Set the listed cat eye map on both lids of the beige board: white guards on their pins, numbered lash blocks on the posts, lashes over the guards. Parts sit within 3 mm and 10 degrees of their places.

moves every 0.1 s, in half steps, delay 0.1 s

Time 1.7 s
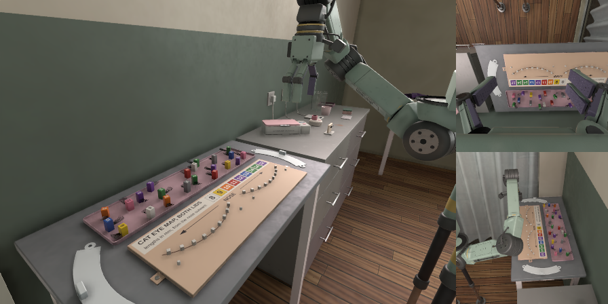C522 R550527415500600500439500421120e600508477

hold
B500501500
B501505500
B501510500
B502515500
B502519500
B503523500
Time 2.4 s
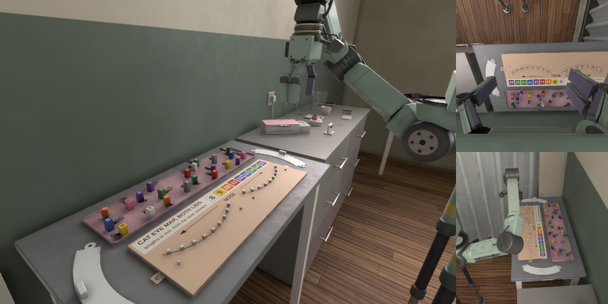C522 R547527411500600500439500421120e596508473

B504528500
B505532500
B505536500
B505538500
B505541500
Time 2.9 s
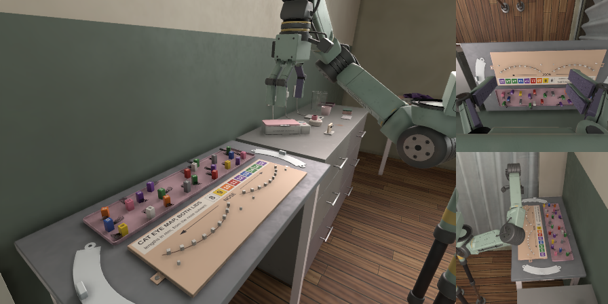C522 R535527400500600500439500421120e584508461

B505542500
B506545500
B506546500
B506546500
B506546500
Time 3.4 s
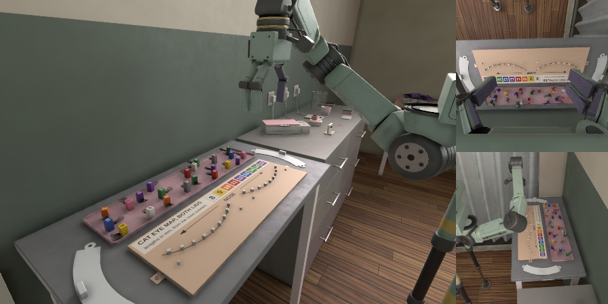C522 R520527384500600500439500421120e568508445

B506546500
B506545500
B506542500
B505540500
B505538500
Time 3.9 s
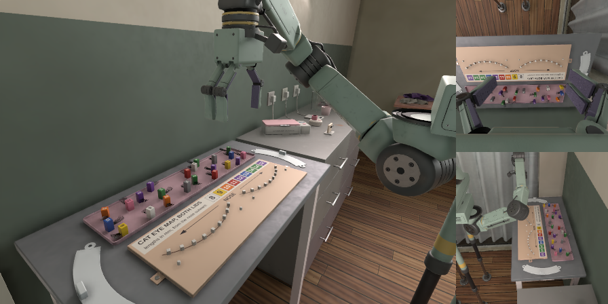C522 R503527368500600500439500421120e553508429

B504535500
B504531500
B504526500
B503523500
B502518500
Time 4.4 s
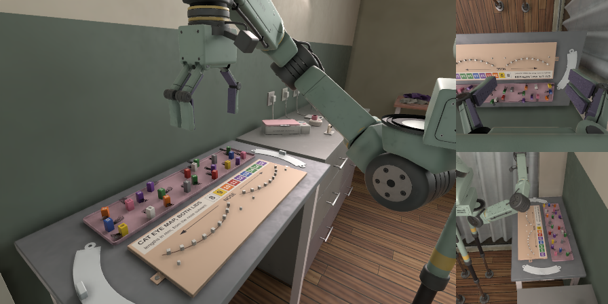C522 R492527356500600500439500421120e542508418

B502513500
B501508500
hold
hold
hold
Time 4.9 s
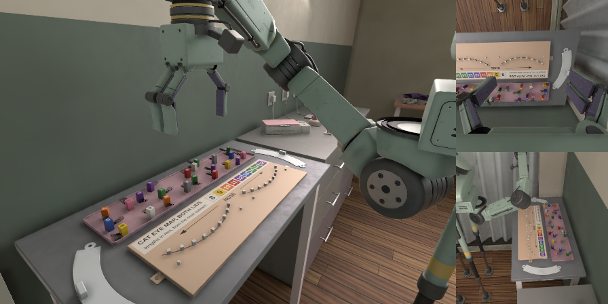C522 R488527353500600500439500421120e539508415

hold
hold
hold
hold
R496506498500510500460
R488512495500522500460
